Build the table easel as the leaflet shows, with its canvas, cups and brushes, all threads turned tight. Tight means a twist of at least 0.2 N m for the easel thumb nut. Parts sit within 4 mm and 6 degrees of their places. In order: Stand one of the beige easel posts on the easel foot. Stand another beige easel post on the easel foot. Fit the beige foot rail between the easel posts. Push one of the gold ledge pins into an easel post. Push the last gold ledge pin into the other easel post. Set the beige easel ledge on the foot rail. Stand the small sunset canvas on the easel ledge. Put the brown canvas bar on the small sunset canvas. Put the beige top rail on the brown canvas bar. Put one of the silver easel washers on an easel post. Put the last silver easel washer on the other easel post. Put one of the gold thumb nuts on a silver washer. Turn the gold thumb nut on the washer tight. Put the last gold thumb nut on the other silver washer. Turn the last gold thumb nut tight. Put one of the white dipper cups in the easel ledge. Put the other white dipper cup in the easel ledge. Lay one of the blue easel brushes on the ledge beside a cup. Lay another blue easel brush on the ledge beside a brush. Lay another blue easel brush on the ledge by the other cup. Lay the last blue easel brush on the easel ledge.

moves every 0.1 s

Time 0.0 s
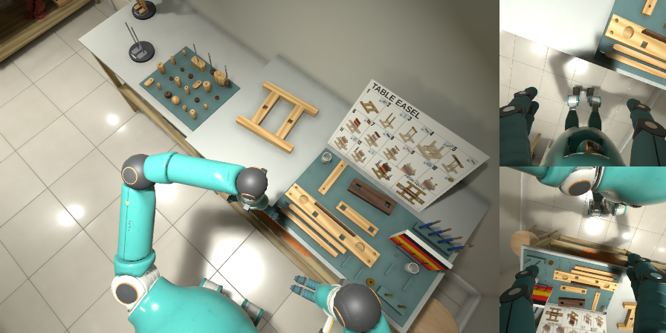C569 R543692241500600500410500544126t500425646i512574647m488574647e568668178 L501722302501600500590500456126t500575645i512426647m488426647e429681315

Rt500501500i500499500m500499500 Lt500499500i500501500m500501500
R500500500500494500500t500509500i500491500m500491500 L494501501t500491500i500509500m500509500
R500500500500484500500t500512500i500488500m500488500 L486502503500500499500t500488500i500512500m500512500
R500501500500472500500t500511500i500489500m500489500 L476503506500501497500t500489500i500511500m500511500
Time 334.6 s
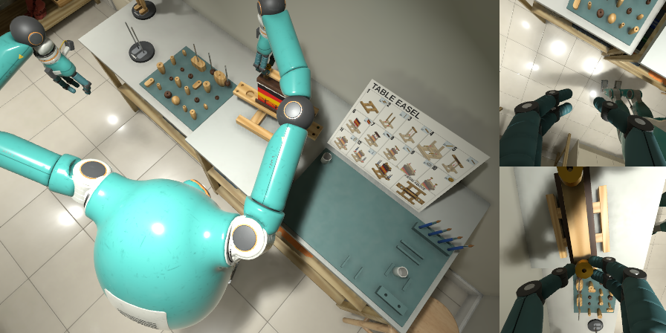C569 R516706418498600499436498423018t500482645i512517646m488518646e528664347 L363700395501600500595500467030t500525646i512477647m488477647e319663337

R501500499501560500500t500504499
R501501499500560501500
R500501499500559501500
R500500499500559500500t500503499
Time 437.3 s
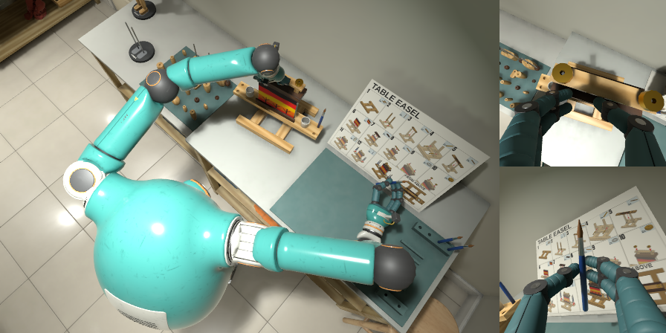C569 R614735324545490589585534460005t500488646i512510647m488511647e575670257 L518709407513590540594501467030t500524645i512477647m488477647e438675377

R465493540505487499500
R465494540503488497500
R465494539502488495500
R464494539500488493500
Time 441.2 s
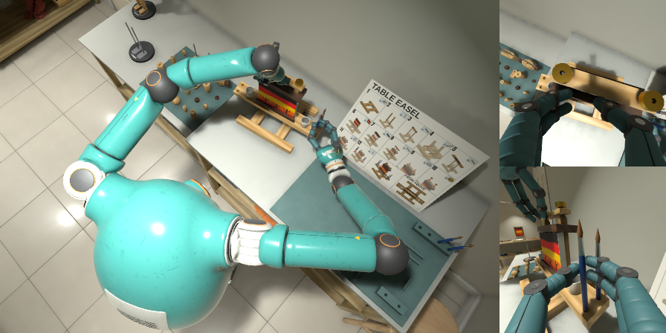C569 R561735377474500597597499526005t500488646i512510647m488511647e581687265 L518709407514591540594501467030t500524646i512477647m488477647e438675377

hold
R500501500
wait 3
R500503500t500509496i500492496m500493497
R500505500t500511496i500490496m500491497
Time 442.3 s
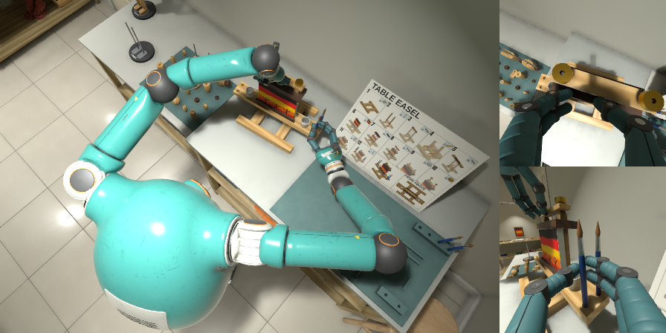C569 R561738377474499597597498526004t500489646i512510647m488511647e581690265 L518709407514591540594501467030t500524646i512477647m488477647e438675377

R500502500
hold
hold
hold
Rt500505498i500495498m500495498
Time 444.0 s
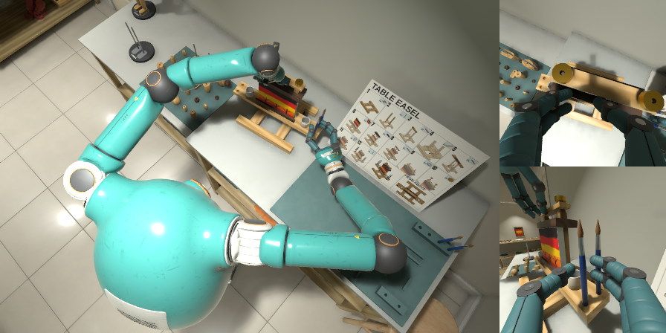C569 R561738377474499597597498526020t500481646i512518647m488518647e581690265 L518709407513591540594501467030t500524645i512477647m488477647e438675377

hold
hold
hold
hold
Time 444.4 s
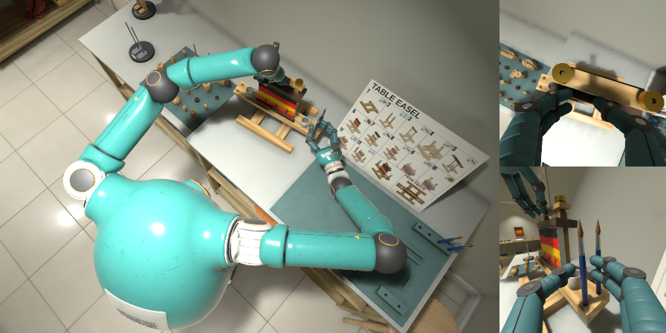C569 R561738377474499597597498526020t500481646i512518647m488518647e581690265 L518709407513591540594501467030t500524645i512477647m488477647e438675377

hold
hold
hold
R504500489t500498500i500502500m500502500
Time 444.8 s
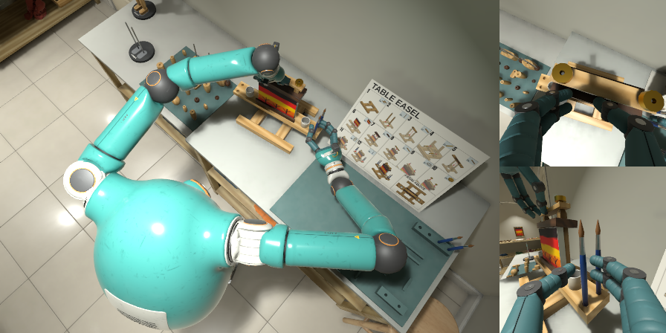C569 R561738376474499597597498526020t500481646i512518647m488518647e581690265 L518709407513591540594501467030t500524645i512477647m488477647e438675377

R509501477
R514503464501501500500
R519505456502502501500
R525509453506505504500
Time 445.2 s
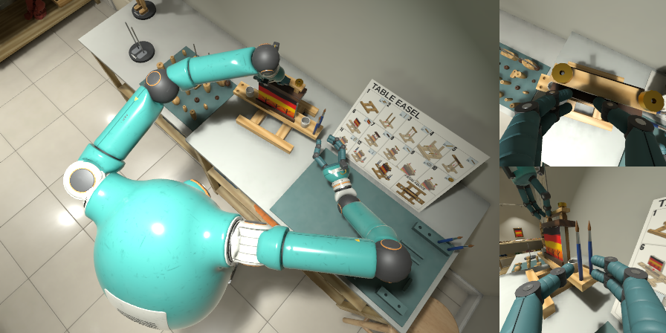C569 R568739360477497597597499523024t500479646i512520647m488520647e579682261 L518709407514591540594501467030t500524645i512477647m488477647e438675377

R529512456509509507500
R532514459509516509500 Lt500501501
R535513462508522509500
R536511462505525508500
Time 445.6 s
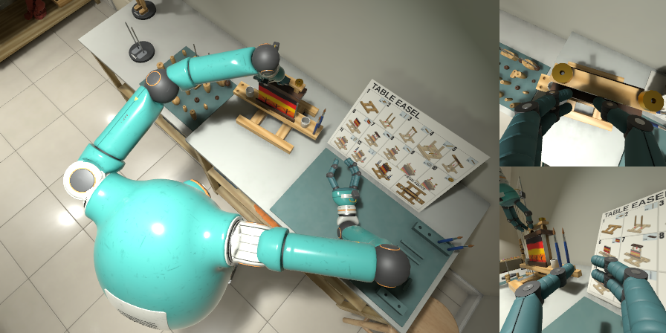C569 R582744342503483599600509499024t500479646i512520647m488520647e579685258 L518709407514590540594500467030t500524646i512477647m488477647e438675377

R536508462501525507500
R536506461498524505500
R536505461497522503500
R536505461496520502500
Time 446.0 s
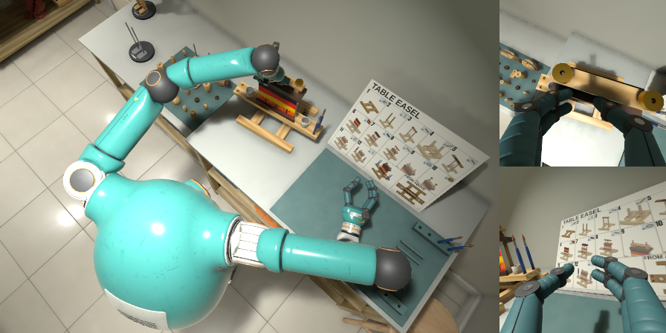C569 R599747325537486592593514465024t500479646i512520647m488520647e579683256 L518709407514590540594500467030t500524646i512477647m488477647e438675377

R536504462496518502500
R536503462495517501500 Lt500501500
R536504462495516500500
R537504461495515500500
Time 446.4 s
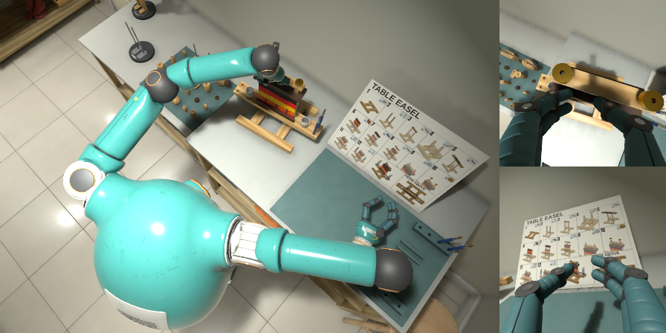C569 R615748307558493581581511443024t500479646i512520647m488520647e577679256 L518709407514590540594500467030t500524646i512477647m488477647e438675377

R538504461495514500500
R538504462495514499500
R537504463495513498500 Lt500502500
R538505462495513498500
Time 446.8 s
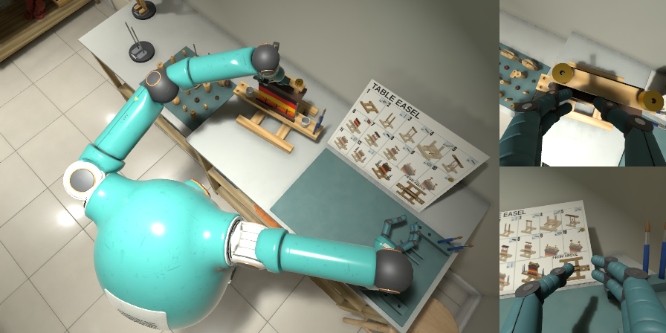C569 R632749290573497569569505428024t500479646i512520647m488520647e577678255 L518709407514590540594500467030t500524646i512477647m488477647e438675377

R539506463495513499500
R537506466495513499500
R534505469495513498500
R527504478496512499500 Lt500501500
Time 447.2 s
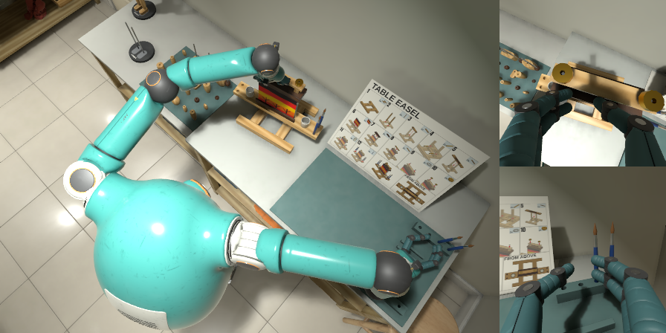C569 R647751276584499554554498416024t500479646i512520647m488520647e578681254 L518709407514591540594501467030t500524645i512477647m488477647e438675377

R519503488498510500500
R515502498499506500500
R512501504
R507500504500501500500
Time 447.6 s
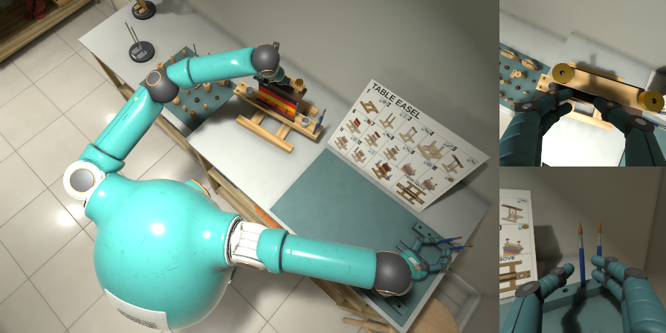C569 R653751275588499548548497412024t500479646i512520647m488520647e578683254 L518709407513591540594501467030t500524645i512477647m488477647e438675377

hold
hold
R500500501
hold
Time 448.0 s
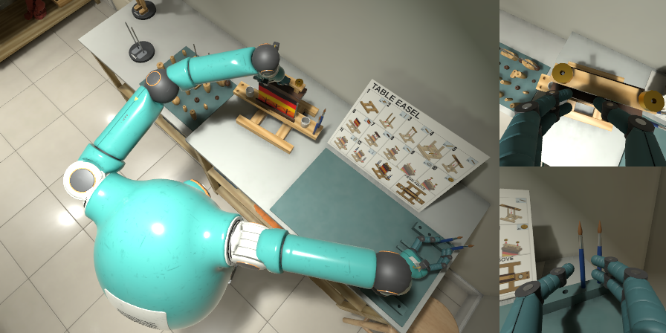C569 R654751275588499547547497412024t500479646i512520647m488520647e578683254 L518709407513591540594501467030t500524645i512477647m488477647e438675377

hold
hold
hold
hold
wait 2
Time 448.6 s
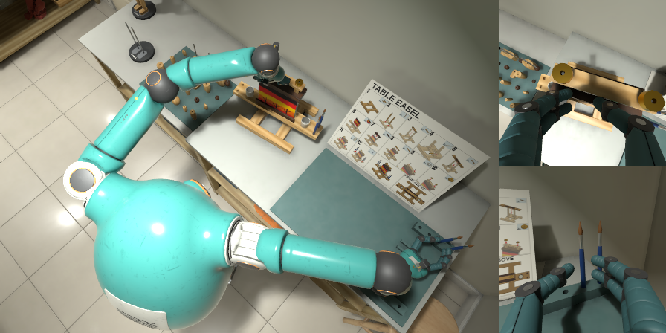C569 R654751275588499547547497412024t500479646i512520647m488520647e578683254 L518709407513591540594501467030t500524645i512477647m488477647e438675377

R505501503
R511501506 Lt500500501
R513501508
R511500507499500500500
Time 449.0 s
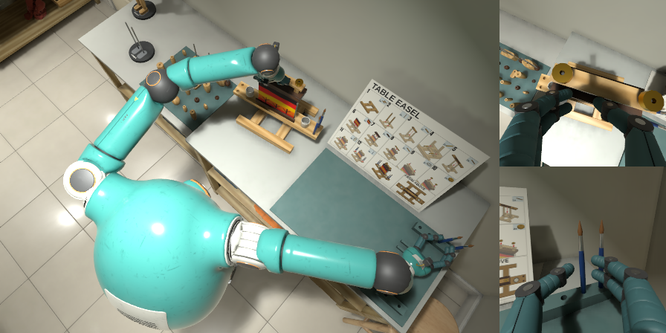C569 R657751276588499547547497412024t500479646i512520647m488520647e578684254 L518709407514590540594501467030t500524645i512477647m488477647e438675377

R509500506
R509500505
R506501503 Lt500501500
hold
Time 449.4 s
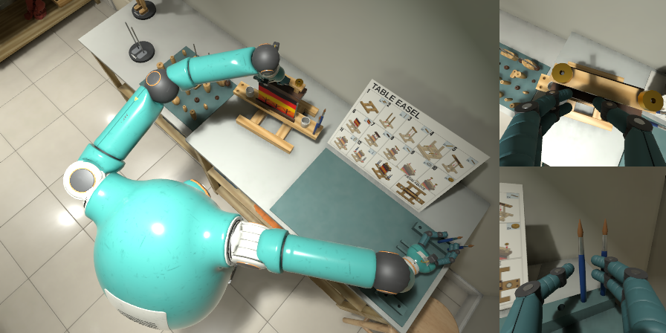C569 R661751279588499547547496412024t500479646i512520647m488520647e579685254 L518709407514590540594500467030t500524646i512477647m488477647e438675377

hold
Rt500505499i500494499m500494499
Rt500506499
Rt500506500i500494500m500494500 Lt500501500
Rt500505500i500495500m500495500
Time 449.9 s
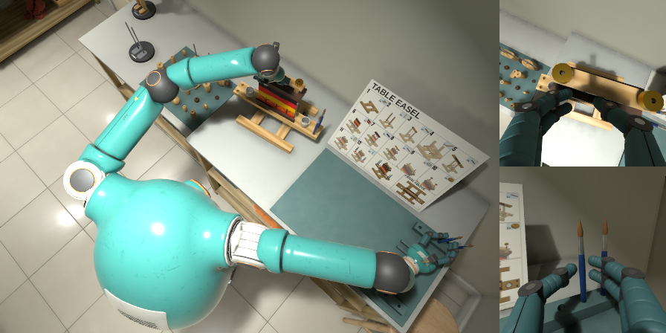C569 R661751279588499547547497412016t500483645i512516647m488516646e579685254 L518709407514590540594500467030t500524646i512477647m488477647e438675377

Rt500504500i500495500m500495500
Rt500505500i500494500m500495500
Rt500505500i500495500m500495500
Rt500501499i500499499m500499499 Lt500502500
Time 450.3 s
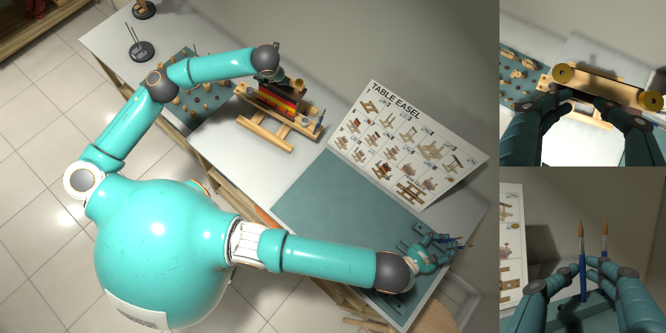C569 R661751279588499547547496412007t500487646i512511647m488511647e579685254 L518709407514590540594501467030t500524646i512477647m488477647e438675377

Rt500504498i500497498m500497498
Rt500506497i500496498m500496498
hold
hold
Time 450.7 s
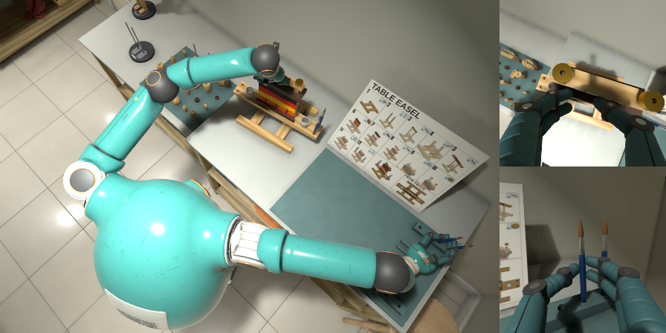C569 R661751279588499547547496412006t500488645i512511647m488511647e579685254 L518709407513591540594501467030t500524645i512477647m488477647e438675377

R500491501
R499482501
R496477503500499499500 Lt500501501
R492478506500498499500
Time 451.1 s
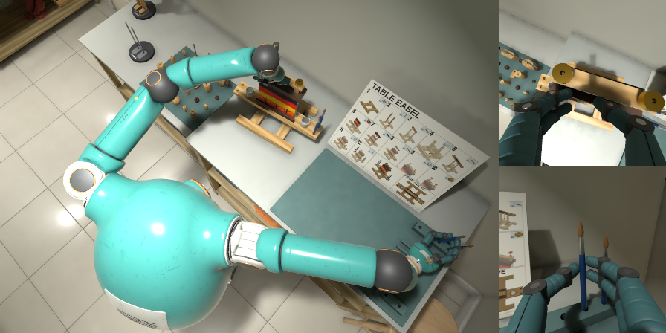C569 R660745279588499548548496412006t500488645i512511647m488511647e577679255 L518709407513591540594501467030t500524645i512477647m488477647e438675377

R487482511501497498500
R480486516501496497500
R470490524501494496500
R462492530501492495500 Lt500501500
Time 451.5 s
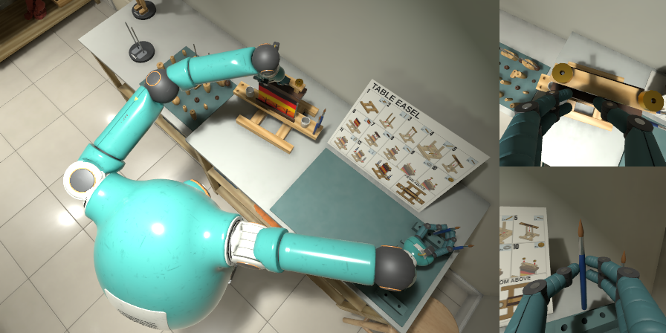C569 R651739286585495553553495415006t500488645i512511647m488511647e576673256 L518709407514590540594501467030t500524646i512477647m488477647e438675377

R457495533501492495500
R456498534501492495500
R456500533501492495500
R455501533501492495500
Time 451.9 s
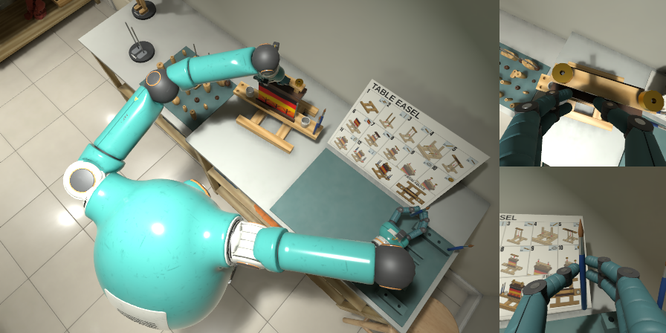C569 R634738299578489561561492421006t500488645i512511647m488511647e575672257 L518709407514590540594501467030t500524646i512477647m488477647e438675377

R455502533502492495500
R456502533502492495500
R456502532501492495500
R455502532501493495500
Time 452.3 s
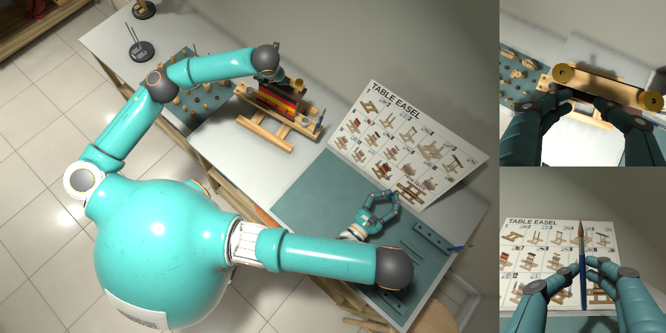C569 R612739315569482570569488429006t500488645i512511647m488511647e577678257 L518709407513590540594501467030t500524645i512477647m488477647e438675377

R455502533501493495500
R456502533500493496500
R456501532500493496500e505526506
R455501531501493496500e506527509
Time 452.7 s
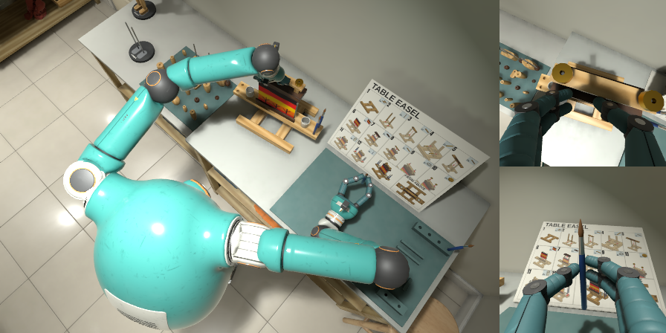C569 R592740329561478576575484435006t500488645i512511647m488511647e580688258 L518709407514590540594501467030t500524645i512477647m488477647e438675377

R455500532501494496500e505531511
R455500532500494497500e503533511
R454500531500494497500e502535513
R454498531501494497500e500538515
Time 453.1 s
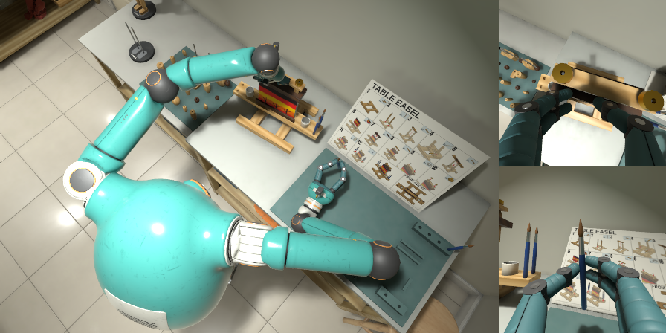C569 R572740343553474581579481442006t500488645i512511647m488511647e581703263 L518709407513590540594501467030t500524645i512477647m488477647e438675377

R455498532500495497500
R455497532500496497500
R455496532500496498500
R455496531500496498500
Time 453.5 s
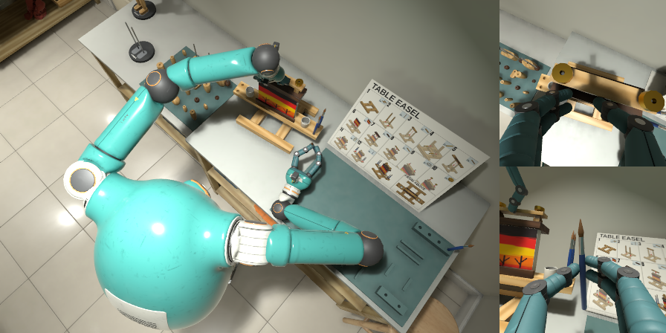C569 R553740357548472583582479446006t500488645i512511647m488511647e579721272 L518709407513591540594501467030t500524645i512477647m488477647e438675377

R456494532500497498500e486536536
R456494533499497499500e482534541
R456493533e478532542
R456492533e473531544
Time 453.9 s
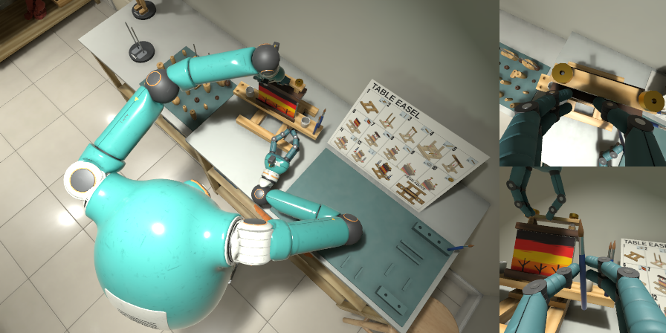C569 R533737371545472585583477449006t500488645i512511647m488511647e571737289 L518709407513591540594501467030t500524645i512477647m488477647e438676377

R457489535500501501500e468527547
R458490536499502502500e463525547
R460488537499502503500e456528541
R461487537499503504500e451526538
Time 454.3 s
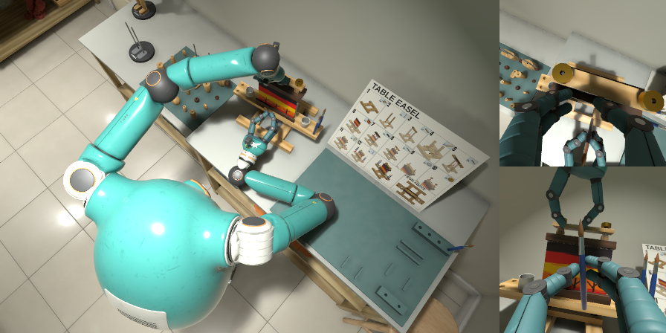C569 R515733387548474584582479447006t500488645i512511647m488511647e555749309 L518709407513590540594501467030t500524645i512477647m488477647e438675377

R463486539499506505500e443523537
R464484542498507506500e438514539
R468485545498509508500e433509537
R472486548498511509500e432497538
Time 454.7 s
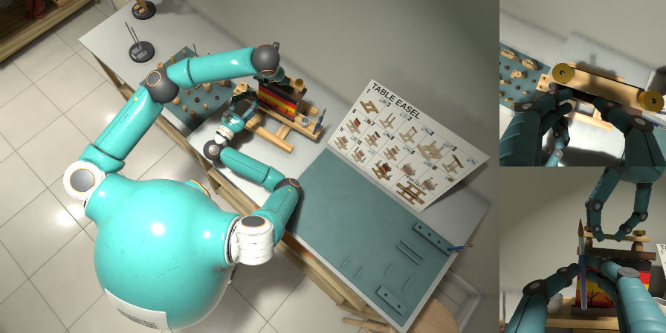C569 R500727405559481578577486438006t500488645i512511647m488511647e528756326 L518709407513590540594501467030t500524645i512477647m488477647e438675377

R477490550498513510500e430488535
R482493549498514511500e431480531
R488501544498514511500
R493508537498512509500
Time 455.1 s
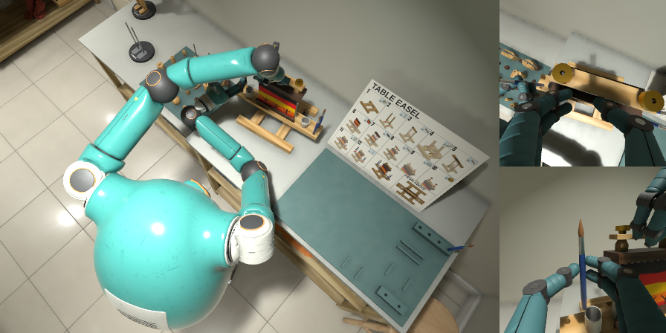C569 R493725425577493564564495423006t500488645i512511647m488511647e499748339 L518709407513591540594501467030t500524645i512477647m488477647e438675377

R498516526498508506500
R501520517499505504500
R502520509
R501517504
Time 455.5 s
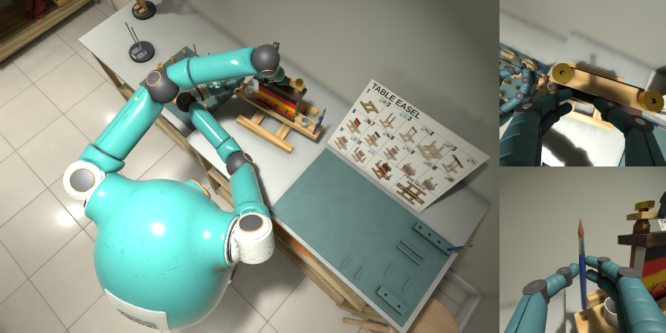C569 R492732433582499557557497418006t500488645i512511647m488511647e489742343 L518709407513590540594501467030t500524645i512477647m488477647e438675377

R501511501500500501500
hold
R500500500
hold
hold
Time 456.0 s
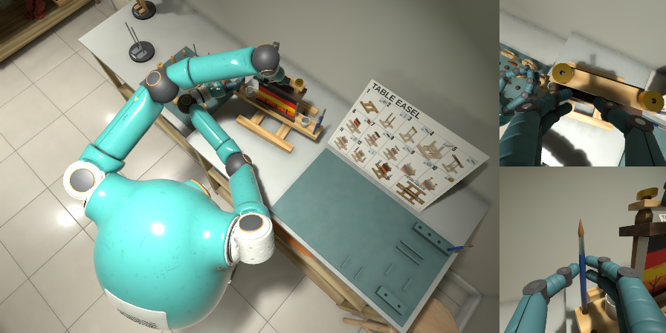C569 R493735433582500557557498418006t500488645i512511647m488511647e489743342 L518709407513590540594501467030t500524645i512477647m488477647e438675377

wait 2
R500502500
R500503500499500499500
R500504500
R500504500
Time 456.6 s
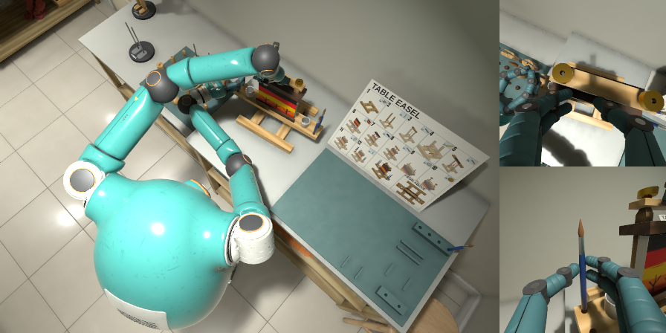C569 R493736433582500557557497418006t500488645i512511647m488511647e489743342 L518709407514590540594501467030t500524645i512477647m488477647e438675377

R500503500
R500503500
R500503500
R500503501
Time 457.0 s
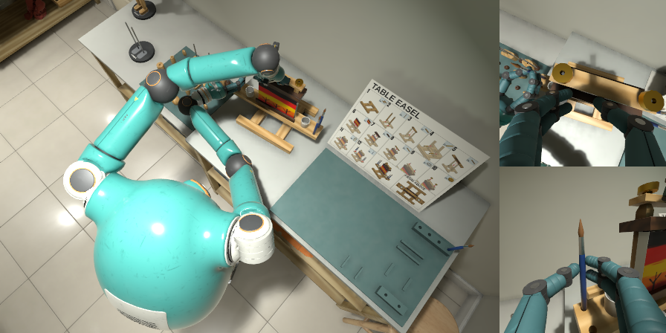C569 R493737433582500557557496418006t500488645i512511647m488511647e489743341 L518709407514590540594501467030t500524645i512477647m488477647e438675377

hold
hold
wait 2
R500503500t500507497i500495498m500495498
R500506500501500499500t500510495i500492497m500492497
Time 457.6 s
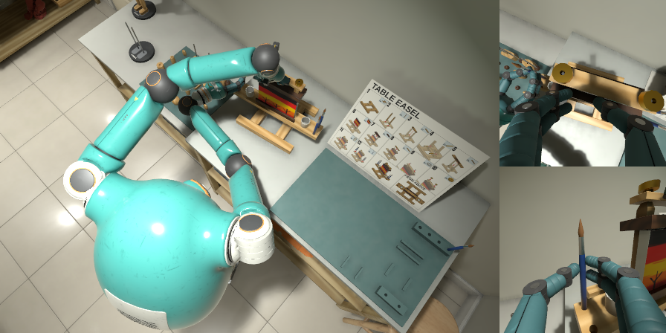C569 R493738433582500557557497418006t500488645i512511647m488511647e489743341 L518709407514590540594501467030t500524645i512477647m488477647e438675377

R500506500t500511495
R500504500
R500503500i500492497m500492497
R501503500
